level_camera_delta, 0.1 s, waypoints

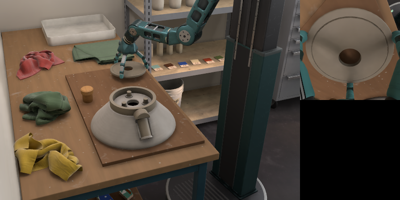R -105 824 1732, 0 100 0, 69 0 -73, 148, tips 0 -95 145, 81 47 146, -82 48 146. Base. Camera 1673, 0 50 87, 100 0 0

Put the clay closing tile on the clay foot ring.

R501454464500499500500t500515505i479487508m522488508 B500500500
